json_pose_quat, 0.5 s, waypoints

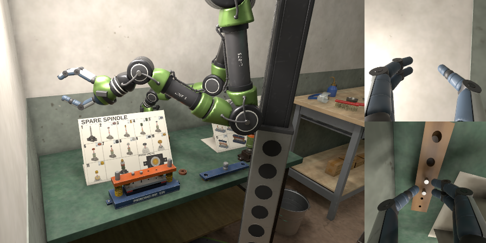R 541 -308 887, 0 0 -100, -88 48 0, 24, tips 0 -21 145, 12 20 146, -12 20 146. L 512 354 1285, 96 29 4, 4 1 -100, 50, tips 0 35 145, 12 -33 146, -12 -33 147. Base. Camera -31 983 1489, 25 -90 -37, -96 -28 4
{"right": {"position": [0.541, -0.308, 0.887], "rotation": [0.002, 0.509, -0.861, 0.001], "gripper": 0.024, "thumb": [0.000, -0.021, 0.145], "index": [0.012, 0.020, 0.146], "middle": [-0.012, 0.020, 0.146]}, "left": {"position": [0.512, 0.354, 1.285], "rotation": [0.581, -0.556, 0.411, -0.429], "gripper": 0.050, "thumb": [0.000, 0.035, 0.145], "index": [0.012, -0.033, 0.146], "middle": [-0.012, -0.033, 0.147]}, "base": [0.000, 0.000, 0.000]}

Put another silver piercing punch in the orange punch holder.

{"right": {"position": [0.542, -0.306, 0.847], "rotation": [0.000, 0.509, -0.861, -0.002]}, "left": {"gripper": 0.051, "middle": [-0.012, -0.033, 0.146]}}
